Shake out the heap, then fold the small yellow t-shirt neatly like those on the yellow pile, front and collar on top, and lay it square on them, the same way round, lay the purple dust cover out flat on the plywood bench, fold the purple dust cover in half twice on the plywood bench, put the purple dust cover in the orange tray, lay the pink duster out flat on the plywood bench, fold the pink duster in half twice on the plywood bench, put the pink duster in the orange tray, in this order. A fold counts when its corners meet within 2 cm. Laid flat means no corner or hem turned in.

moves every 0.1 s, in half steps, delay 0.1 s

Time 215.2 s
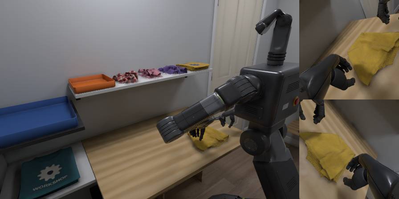C520 R633662515500600500422500562026t515527624i521567625m504567625r488568621l473570610e716594544 L575662483500600500518500402026t515474625i521433626m504433626r487432622l472430609e519600408

R488556455 L531558488500500500500
R492540471 L521544492
R495520485 L511522497
hold
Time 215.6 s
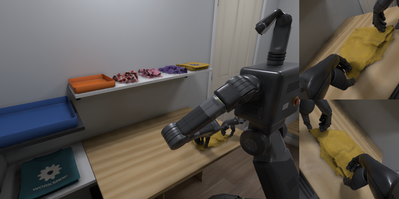C520 R630673505500600500422500563026t515527624i521567625m504567625r488568621l473570610e708606540 L582674480500600500519500402026t515474625i521433626m504433626r487432622l472430609e524608409

L499498502
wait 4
R500500504 L498500503
hold
hold
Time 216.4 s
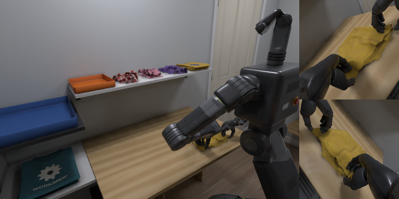C520 R630674505500600500422500563026t515527624i521567625m504567625r488568621l473570610e708607540 L582675480500600500519500402026t515474625i521433626m504433626r487432622l472430609e525609409

hold
R500500500
R500508500 L500506500
R500516500 L500514500
R500520500 L502520501
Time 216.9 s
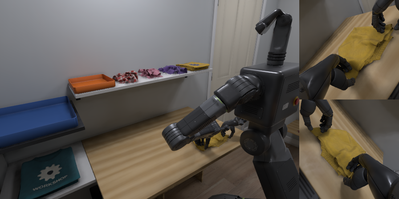C520 R630675505500600500422500563026t515527624i521567625m504567625r488568621l473570610e708607540 L582675480500600500519500402026t515474625i521433626m504433626r487432622l472430609e525609409

R500518500 L502520501
R500512500 L500514500
R500508500 L498508499
R503506499
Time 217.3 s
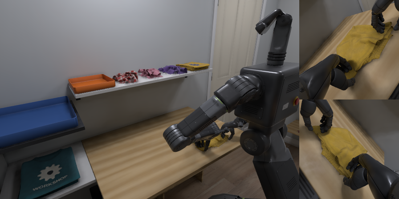C520 R630678505499600500422499563025t515527624i521567625m504567625r488568621l473570610e708608539 L582679481500600501519501402026t515474625i521433625m504433625r487432622l472430609e526610409

R503504499m500501501
Ri500501501 Li501499500m500499500
Rt500502500i500499501m500499501r500498500l500497500 L498504499t500498500i500501500m500502500r500502500l500502500
R499504502t500503499i500499500m500500501r500495500l500494500 L500504500t500493499i500502500r500506500l500506500
R498504503t500508499i500497499m500499500r500495500l500494500 L498504503t501487497i500505499m500503499
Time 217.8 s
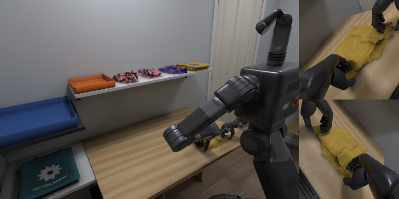C520 R630678505499600501422499563024t515528624i521566626m504566625r488566621l472569610e708608539 L582679481500600501519501402024t515473625i521434625m504434625r487433622l472431609e526610409

R498504503t500503500i500497500m500497500r500497500l500497500 L497504505t501482495i500509498m500505499r500505500l500505500
R497504505t500501500i500498500m500500501r500497500l500497500 L499504506t501486495i500508498m500504499r500503500l500503500
R495502504t501506498i500495499m500498500r500497500l500497500 L499504506i500506499m500503499r500503500l500503500
R494504506t501514496i500492498m500497499r500496500l500496500 L498502508t500496498i500504499m500503499r500503500l500503500
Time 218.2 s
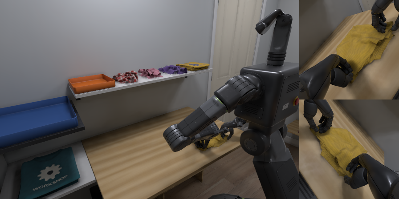C520 R629678506499600500422499563016t515532624i521562625m504563624r488561621l472564610e708608539 L582679482500600501519501402000t516456620i521442623m504439624r487440622l472438609e526610410

R493504507 L498502508t500497500m500502500
R493502507i500495499m500498500 L499502509
R497502505t500506498i500495499m500498500r500498500l500498500 L499504506t501496499i500503499m500501500r500501500l500501500
R498504503 Lt501495498m500501500r500502500l500502500
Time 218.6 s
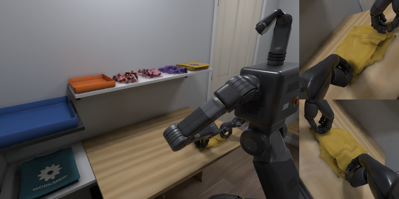C520 R628678507500600500422500563002t516541621i521557624m504559623r488558621l472560610e707608539 L582679483500600500519500402000t516456621i521444623m504442623r487442622l472440609e526611411

Rt500507498i500495499l500498500 Li500503500
Rt501508497m500498500r500499500l500498500 L499502502
Rr500499500 Lt501496499m500500501r500501500
Rt501509497i500495498r500498500l500498500 Li499503500m500501501r500501500l501501500
Rm500498500 Lt501495498i499503499r500502500
Lt501494498i500504499m500501500l500502500
Ri499494499 Lt502493498m500501500r500502500l500502500
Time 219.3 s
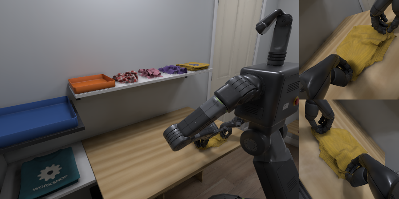C520 R627678507499600500422500563000t516541622i521556624m504557624r488554621l472556610e707608539 L582679484500600501519501402000t515455621i521446623m504445624r487445622l473443609e526611411

Li500504499
Rt500510497m500498500 Lm500501500
Ri500494498r500499500l500499500 Li499505499m500502500r500501500l500501500
Rt501511496m500497500l500498500 Lt502493497
Rt501512496i500493498r500498500 Lt502492497r500501500l500501500
Li500505498m500502499r500502500l500501500
hold
R501502503t501513495i500492497m500497499r500499500l500499500 L497502501l500501500
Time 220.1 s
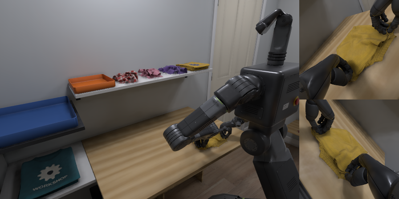C520 R627678507499600500422499563000t516540623i521555625m504556624r488552621l472554610e707608539 L582679484500600501519501402000t515455621i521447624m504446624r487448622l472446609e526611411

R500488504498500496500 L496486502496500500500
R498470508497502493500 L496466507494500499500
R492448514495502492500r500499500 L492442514491500499500t502492497i499506498
R489432519494500491500m500498499l500499500e485464528 L491428515489500498500
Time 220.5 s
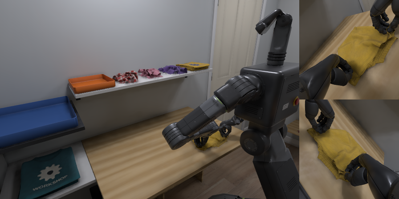C520 R627674508502600499423503563000t516542623i522555625m504554624r488552621l472553610e706607540 L581675484501600498519498402000t515454621i521445624m504447623r487449622l472446609e525609412

R488424523495500492500e486456531 L490422517489500498500
R488424523496500495500e489456529 L489426519t500507503i500500501m500499502r500503500l500502500
R493452515 L490452513t500504503i501503501m500502502r500501500l500503500
R497482505 Ll500501500
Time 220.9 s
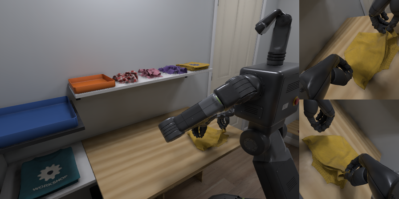C520 R625660512506600495423508563000t515542622i522555625m504553624r488551621l472553610e704599546 L579660488501600493519492402000t515456623i521445625m504446625r487450622l472447609e521604417

Lt501501500i500502499m500501500r500499500l500499500
Lt501492497i499506497m500503498
Lt502485495i499509497m500504498
Lt502483494i499510497m500505498
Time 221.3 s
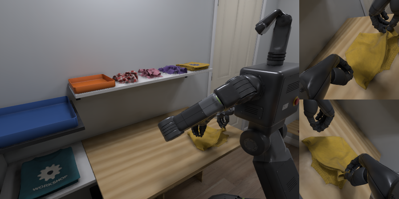C520 R625659512506600495423508563000t515542622i522555625m504553624r488551621l472553610e704597547 L578659488501600492519492402000t514457623i521447625m504449625r487450622l472447609e521603418

L499498497500504500500t502489496i499507498m500501499r500497500l500498500
L494498494502510501500t501504499i500496499m500492500r500492500l498491501
L490502489503520499500t501519501i500485500m500487501r500481501l499485501
L489506487505526499500t501522501i500485501m500486501r501486500l500487500
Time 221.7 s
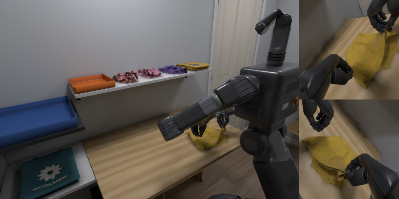C520 R625659513506600495423508563000t515542622i522555625m504553624r488551621l472553610e704597547 L578659487501600493514493401000t514456623i521446625m503445624r487444622l471442610e520602417

L489508484505530499500i500486500m501487500l501492499
L491510485504532500500m501492500r500495499l501493499
L492514486504532500500t500502500
L496516488505530499500i500499500
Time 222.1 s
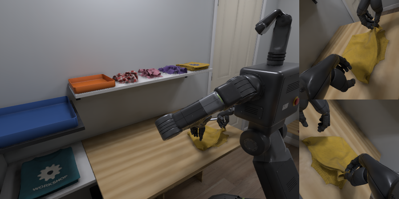C520 R625659512506600495423508563000t515542622i522555625m504553624r488551621l472553610e704598547 L576661484500600496493496400031t515477624i521430625m504430625r488431622l472429609e517596410

L497518489505530499500
L500520488504532498500
L502522489503532499500
L505524491503530499500
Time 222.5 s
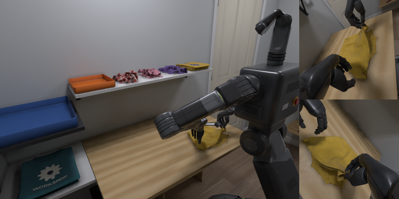C520 R625659512506600495423508563000t515542622i522555625m504553624r488551621l472553610e704598547 L575666482500600499471499404032t515477624i521429625m504430625r487429622l472427609e516592406

L507532493502530501500
L507538493500532500500
L508536495500528500500
L507526497500520500500
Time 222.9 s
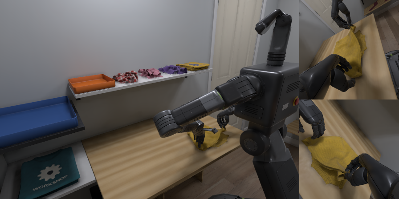C520 R625659512506600495423508563000t515542622i522555625m504553624r488551621l472553610e704598547 L576673480500600500450500413032t515477624i521429625m504430625r487429622l472427609e515591408

L505516499500512500500
hold
hold
hold
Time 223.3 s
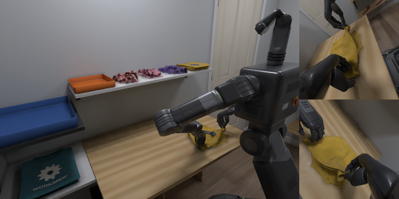C520 R625659512506600495423508563000t515542622i522555625m504553624r488551621l472553610e704598547 L577676480500600500444500417032t515477624i521429625m504430625r487429622l472427609e515591411

hold
hold
L503500499
L504500498
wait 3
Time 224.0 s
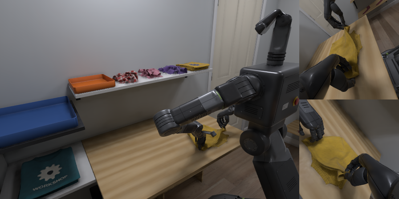C520 R625659512506600495423508563000t515542622i522555625m504553624r488551621l472553610e704598547 L577676480500600500444500417032t515477624i521429625m504430625r487429622l472427609e515591410

L500504500
L500512500
L502518501
L502518501
L500514500
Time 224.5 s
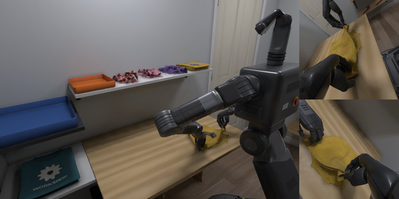C520 R625659512506600495423508563000t515542622i522555625m504553624r488551621l472553610e704598547 L577678480500600500444500417032t515477624i521429625m504430625r487429622l472427609e516593411

L499510497
L499508497
L499506497m499498501
L499504497
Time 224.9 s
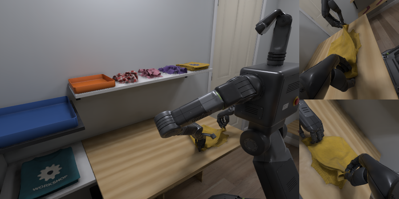C520 R625659512506600495423508563000t515542622i522555625m504553624r488551621l472553610e704597547 L578679480500600501444501417031t515477624i521430625m504431624r487429622l472427609e516594411

Ll500501500
L498504499t500498500i500501500m500499501r500505500l500505500
L500504500497500501500t500493499i500503499m500501500r500506500l500506500
L502504504t500496500i500504500m500503501r500504500l500504500
L502504504t500499500i500501500m500499501r500503500l500502500
L502504504t500496499i500502500m500500501r500502500l500502500
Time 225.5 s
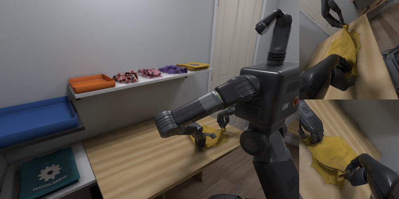C520 R625659512506600495423508563000t515542622i522555625m504553624r488551621l472553610e704598547 L578679481500600501444501417024t515472624i521432625m504433624r487434622l472432609e516594411

L502504504t500498500i500502500m500502501r500503500l500503500
L504502505t500498501i500503501r500504500l501504500
L504502505t500499501m500502501
L504504505t500497500i500503500m500503501r500505500l500505500
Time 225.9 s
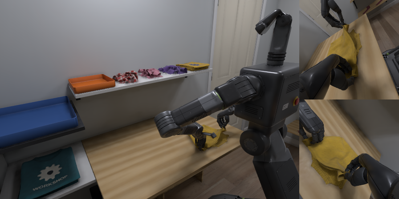C520 R625659512506600495423508563000t515542622i522555625m504553624r488551621l472553610e704598547 L579679481500600501444501417018t515470624i521436625m504437624r487437622l472435609e516594412

L504504505t500495500i500504500r500505500l500505500
L504504505m500502501r500505500l500505500
L504504505t500496500i500502501m500502501r500505500l500505500
L502502504t500496500i500503501m500502502r500505500l500505500
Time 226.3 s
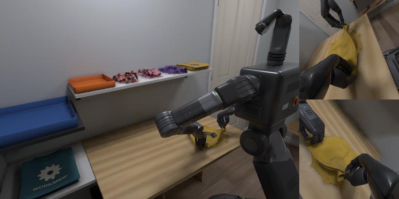C520 R625659512506600495423508563000t515542622i522555625m504553624r488551621l472553610e704598547 L579679483500600501444501417009t515467624i521442625m504442624r487443622l472441609e516595414

Lt500495500i501503501m500502502r500505500l500505500
L500504500t500495500i501504500m500503501r500506500l500505500
Lt500494500i500505500m500504501r500506500l500505500
Lt500493500i500505500m500504501
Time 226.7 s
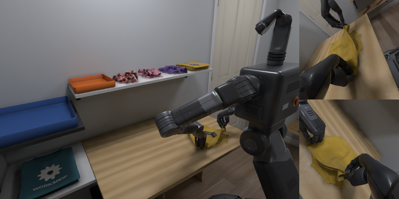C520 R625659512506600495423508563000t515542622i522555625m504553624r488551621l472553610e704598547 L580679483500600501444501417002t515463625i521446626m504447625r487449622l472447609e517595414

Lt500492499i500506498m500504500
Lt500493498i500504499m500501500
Lt501486496i499507498m500502499
Lt502479492i498510496m500504498
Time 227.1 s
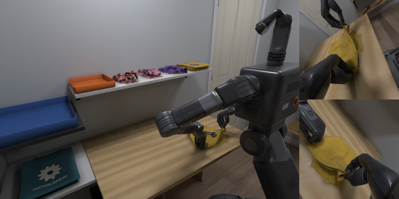C520 R625659512506600495423508563000t515542622i522555625m504553624r488551621l472553610e704598547 L580679483500600501444500417000t515463626i522450626m504451625r487453622l472451609e517595414

Lt503476491i498512495
hold
L498502499
L498496499
L500486500
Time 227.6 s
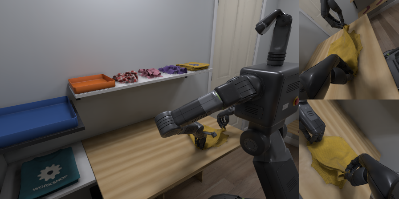C520 R625659512506600495423508563000t515542622i522555625m504553624r488551621l472553610e704598547 L580679483500600500444500417000t514461625i520448626m504451625r487453622l472451609e517595414

L500474500
L499468502
L500478500
hold
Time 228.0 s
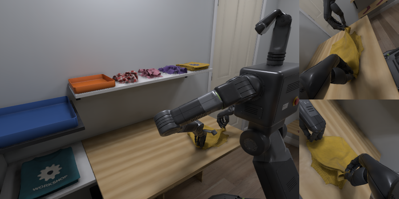C520 R625659512506600495423508563000t515542622i522555625m504553624r488551621l472553610e704598547 L580675483500600500444500417000t514460625i520448626m504451625r487453622l472451609e516593414

hold
L502496501
R500494500 L498480503500496500500
R499488502 L494460506500492500500
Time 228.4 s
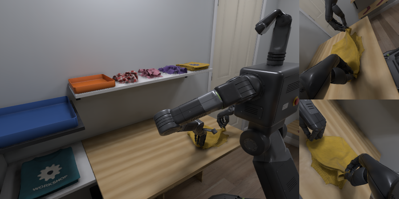C520 R625659512506600495423508563000t515542622i522555625m504553624r488551621l472553610e704598547 L580674483500600500444500417000t514460625i520448626m504451625r487453622l472451609e515593413

R496478507 L488440512500488500500
R494472513 L485426517500486500500
R491468518 L480424521500486500500
R485462524500498500500 L477428526500486500500
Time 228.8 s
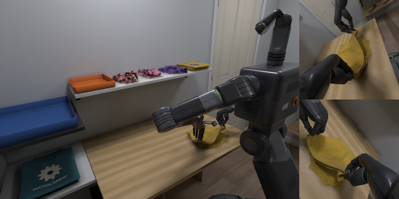C520 R624655514506600495423508563000t515542622i522555625m504553624r488551621l472553610e703596548 L577661486500600500451500413000t513460625i520448626m504451625r487453622l472451609e514588411

R481454531501498503500 L471432532498484499500
R476446539504500505500 L467432539498484499500
R471442548506500506500e494458517 L461434544500484500500e491466515
R465442554506500506500e494456517 L458442549500484500500e490468520
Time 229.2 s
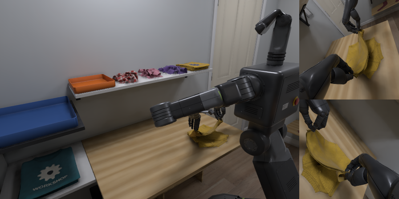C520 R619645521504600497422505563000t515542622i522555625m504553624r488551621l472553610e703590550 L571647493501600500461500408000t513460625i520448626m504451625r487453622l472451609e512582412

R463448557505500508500e494462513 L456454553500484500500
R462458559505500508500e496470510 L457462556502484501500
R461468560503500507500 L457470556504484500500
R459474564504500505500 L455472562507484500500
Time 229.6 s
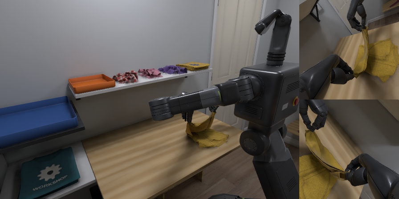C520 R611636533500600500422500563000t515542622i522555625m504553624r488551621l472553610e702582553 L562638504500600500472500404000t513460625i520448626m504451625r487453622l472451609e510577416

R458480566504500505500 L454480563505484499500
R457482567506500506500 L454482568507484500500
R457488567506500506500e482490506 L455488566507484500500
R458492566506500506500e478490505 L456492565507486500500
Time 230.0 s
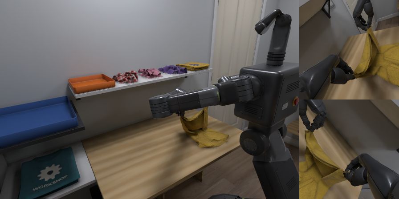C520 R602632547497600503422496563000t515542622i522555625m504553624r488551621l472553610e699579554 L552635517501600505483505402000t513460625i520448626m504451625r487453622l472451609e510577421

R458500566505500508500e479496504 L455500562507486500500
R460508565505500508500 L456508560509486501500
R460518565506500509500 L459518559511484502500
R460526565506500509500 L461524560511484502500
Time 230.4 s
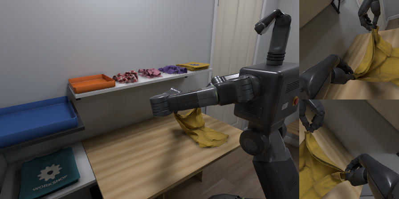C520 R593633561492600506422490562000t515542622i522555625m504553624r488551621l472553610e695578555 L543636531501600510493510401000t513459625i520448626m503451625r487453622l472451609e511578428

R463532561506500509500 L463528557509484501500e512520538
R463534561507502507500 L464532555509486501500e513520536
R466538556506502506500 L465534554509488501500
R465540554505500508500 L467538550509488501500
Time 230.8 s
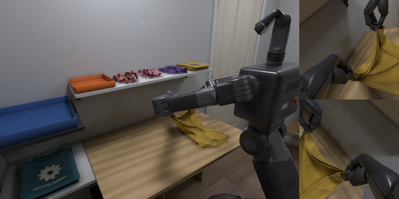C520 R584640574488599510423484562000t515542622i522555625m504553624r488551621l472553610e689582555 L535642543500599516504516401000t513459625i520448626m503451625r487453622l472451609e514582436

R468544553505500508500e462520493 L468542548509490501500
R469552551506500506500 L469550547508490502500
R471556548506500506500 L470552545508490502500
R473562544504500505500 L474556543506490501500t504480492
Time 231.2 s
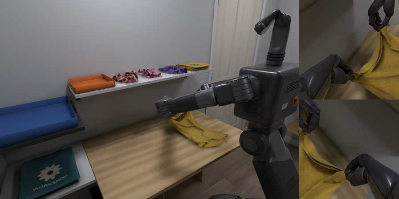C520 R577650586484598513424479561000t515542622i522555625m504553624r488551621l472553610e681587553 L528652554498598521511521403000t513459625i520448626m503451625r487453622l472451609e518589444

R474562543504500505500 L476558539506492501500
R476562539504500505500 L480560537506492501500
R479568534 L479562534
R481568531 L484562530503496502500t503495499i500504499m501501499r500496500l500497500
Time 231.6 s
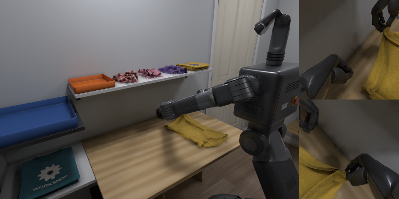C520 R571663595481597515424476561000t515542622i522555625m504553624r488551621l472553610e670593549 L522664562497597524516524404000t513455624i520449626m503450625r487453622l472451609e525596452

R485556524503500502500 L485550524503496502500l500496500
R491538515 L493538515502496501500l500497500
R498518508 L496518507t502497499i500503499m500501499
Lt501500500i500501500m500501500
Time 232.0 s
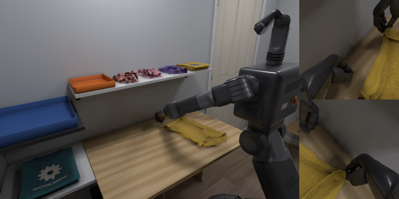C520 R568674600480597516424475560000t515542622i522555625m504553624r488551621l472553610e659598544 L519674567496597525518526405000t513456624i521449626m504449625r487450622l472447609e533599461

Lm500501500
Lt501499499
Lt501499499i500501499m500500499
hold
R503498495 Lt501498499i500502499m500501499
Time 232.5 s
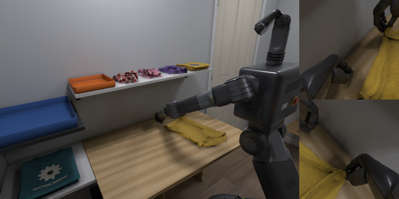C520 R568674600480597516425474560000t515542622i522555625m504553624r488551621l472553610e657598543 L519675567495597525518526405000t514457624i521448626m504450626r487450622l472447609e534600462

R504496493 L503496495t501497499i500503499
R504496493 Lt501497499
L503496495
hold
